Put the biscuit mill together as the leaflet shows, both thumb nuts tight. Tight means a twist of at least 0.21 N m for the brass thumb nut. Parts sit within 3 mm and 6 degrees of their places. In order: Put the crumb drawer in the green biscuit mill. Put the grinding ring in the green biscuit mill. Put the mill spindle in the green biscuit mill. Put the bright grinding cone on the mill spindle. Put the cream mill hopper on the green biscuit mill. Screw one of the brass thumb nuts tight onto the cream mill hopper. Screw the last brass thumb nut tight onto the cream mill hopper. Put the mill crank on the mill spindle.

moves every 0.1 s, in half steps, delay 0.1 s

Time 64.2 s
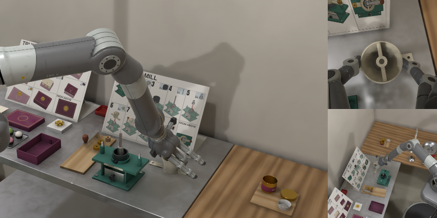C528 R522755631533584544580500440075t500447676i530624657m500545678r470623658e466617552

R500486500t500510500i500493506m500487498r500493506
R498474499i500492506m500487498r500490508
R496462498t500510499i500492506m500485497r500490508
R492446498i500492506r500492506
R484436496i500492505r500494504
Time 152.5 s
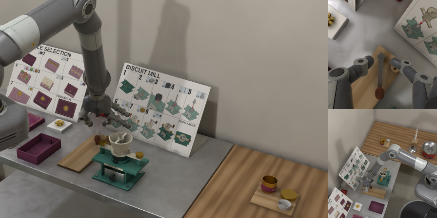C528 R445747678495592539599500513035t500470676i530625657m500528678r470624657e440598601

hold
hold
R500500500
R499506502
R498516504
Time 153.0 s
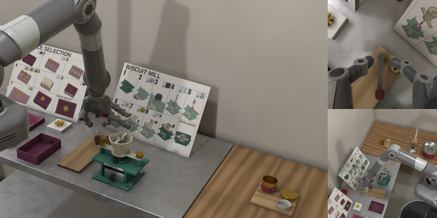C528 R445748678495592539599500513035t500470676i530625657m500528678r470624657e440599601

R498526504
R497534505
R497536505
R498534508t500504500m500495500
R499524506t500505500
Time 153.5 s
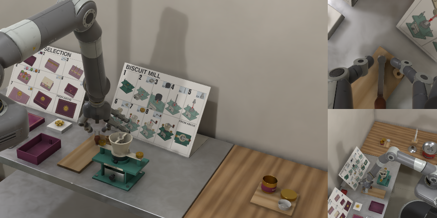C528 R444756679495592538599500513035t500470676i530625657m500528678r470624657e440606603

R499514502t500505500m500495500
Rt500505500m500495500
Rt500505500m500495500
R500500500t500505500m500495500
Rt500505500m500495500
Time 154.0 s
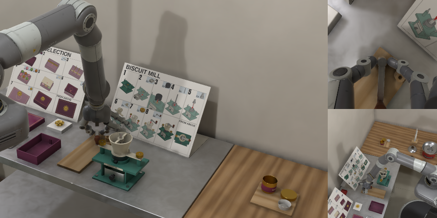C528 R444759680495592539599500513020t500477676i530625657m500520678r470624657e440610603

Rt500499500m500498500
Rt500507497i500497503m500488495r500497502
Rt500515494i500493506m500477490r500494505
Rt500522491i500493506m500469484r500492506
R500498500i500492506r500492506
R500492500i500492506r500492506
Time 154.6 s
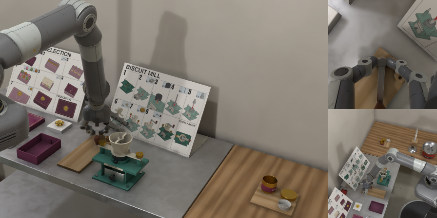C528 R444759680495592539599500513015t500479675i530620661m500517678r470619661e440610604

R500486500i500492506m500470485r500492505
R500474500i500492505r500492505
R501464498500498500500i500492505r500492505
R503454495i500492505r500493504
R507444490500496500500i500492505r500494504
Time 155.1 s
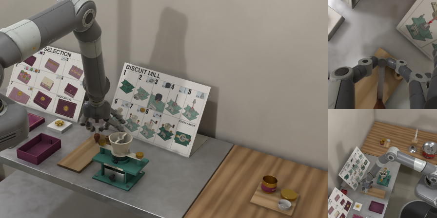C528 R444754680495592539599500514015t500479675i530608670m500517678r470608669e440605603

R514438478498490499500i500493504r500494504
R520434465498484499500i500496502r500494503
R526434453496478498500i500498501r500493504
R534434441496474498500i500498501r500494503
R539436432496470498500
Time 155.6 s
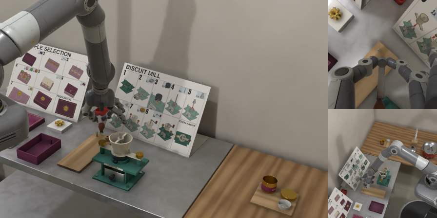C528 R449735671491593537596498528014t500479675i530599675m500517678r470597675e445586591

R545438424495466497500
R547444421494464499500
R546450418494464499500
R550456415495462497500
R550462415495462497500
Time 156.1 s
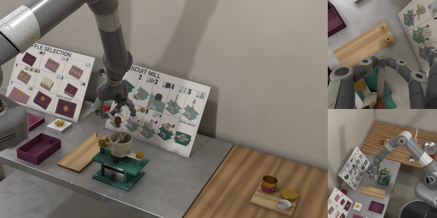C528 R460720652484594531584497554014t500480675i530598675m500517678r470595676e453575576

R552470412495462497500
R552476412493460496500
R548486414493462496500
R545496424495466497500
R536504438496472500500
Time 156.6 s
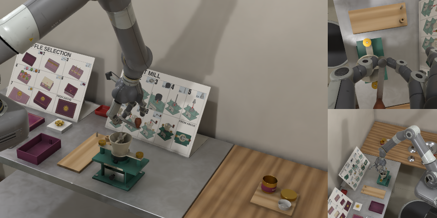C528 R473712629479596520559496580014t500480675i530598675m500517678r470595676e459569560

R529506452496478498500
R518508469496486498500
R508506484498492499500
R504504493498496499500
hold
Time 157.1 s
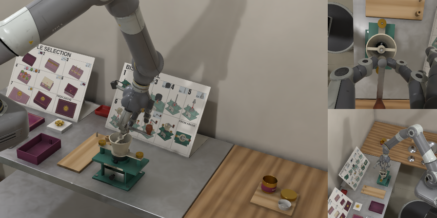C528 R479714617477596514543497590014t500480675i530598675m500517678r470595676e463570554

hold
hold
R493500505
R485502508499498497500
R476502512499496497500
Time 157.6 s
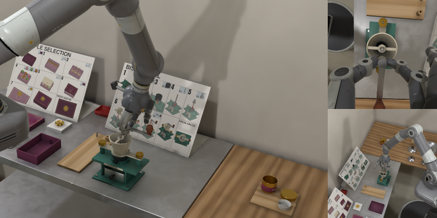C528 R479714617477596514543497590014t500480675i530598675m500517678r470595676e462570556

R471502512501496498500
R479506510501498498500
R491510504
R497512501
R500516500
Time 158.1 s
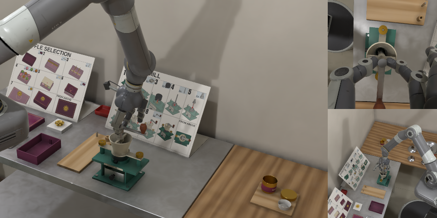C528 R474716620478597513541497591014t500480675i530598675m500517678r470595676e461570558

R500518500
R498518499500502500500
R500514500
R500510500501502498500
R500506500
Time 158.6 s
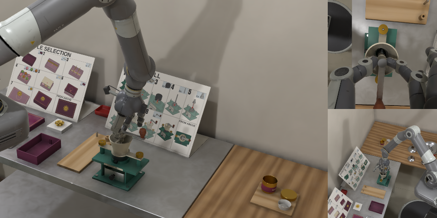C528 R474720620478597513542497591014t500480675i530598675m500517678r470595676e462573559

hold
hold
Rt500519492i500499500m500471486
Rt500509497m500486495
R501498498t500499500i500501500m500500501
Rt500498500i500501500m500501500
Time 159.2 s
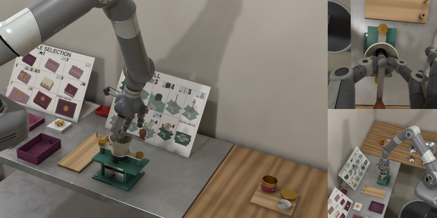C528 R474721620479597514542496591015t500479675i530597676m500517678r470595676e462573560

Rt500497500m500502500
Rt500497500m500503499
Rt500492500i500508495m500509499r500510495
Ri500514491r500517491
R500498500t500495500i500516490m500506500r500520488
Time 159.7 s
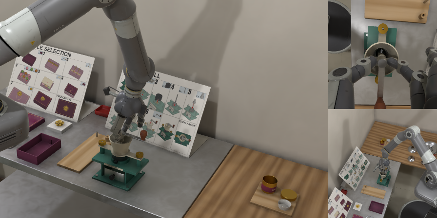C528 R474721620479597514542496591024t500475676i530599675m500522678r470596676e462573559

R500494500i500516489r500516489
R502484496499500502500i500514490r500514490
R501474494r500510492
R497464487i500506495
R490456479t500499500m500501500
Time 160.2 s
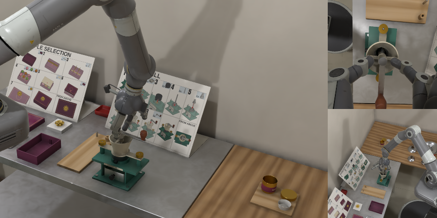C528 R474718619478597514542497591035t500470676i530622660m500528678r470622660e461571558

R481450472t500490500m500510500r500502499
R473448464t500482500m500518500
R465448458t500475500m500525500
R460450451t500472500m500527500
R457452451t500472500m500528500
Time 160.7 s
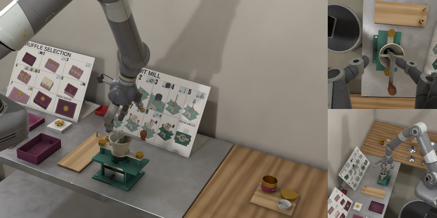C528 R468704610479597514542496591064t500456676i530625657m500543678r470625657e454558550

R459454452t500471500m500528500
R464460460t500469499m500528500
R470468467t500477500m500516501
R477476475t500488500m500512499
R487484482
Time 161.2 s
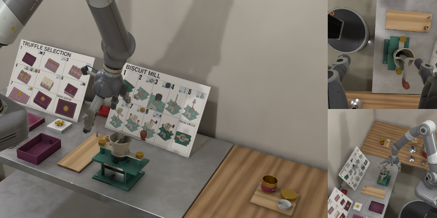C528 R457692598479597514542496591151t500412677i530625657m500586679r470625657e441544539

R493492492t500496499
Rt500497499
R500500500t500497499m500501500
hold
hold
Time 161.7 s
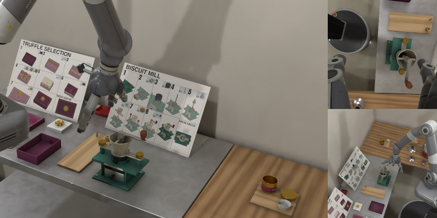C528 R456690596478597513542497591152t500407676i530625657m500591678r470625657e440543538

hold
hold
hold
hold
hold
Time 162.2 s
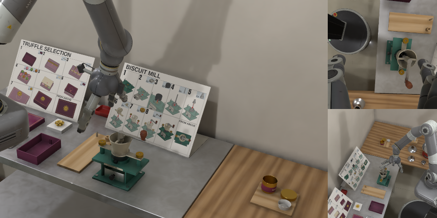C528 R456690596478597513542497591152t500407676i530625657m500591678r470625657e440543538

hold
hold
hold
hold
hold
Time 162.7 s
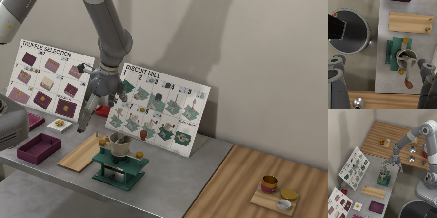C528 R456690596478597513542497591152t500407676i530625657m500591678r470625657e440543538

done
